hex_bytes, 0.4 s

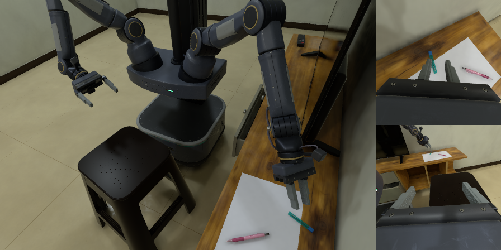R -377 503 727, 73 31 -61, -64 -1 -77, 110. L 279 618 308, 15 73 -67, -91 -16 -37, 30. Camera 699, -5 69 73, 100 7 0

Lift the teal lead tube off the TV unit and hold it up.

8008008008008008000007B67AF95FAD96F9669B95
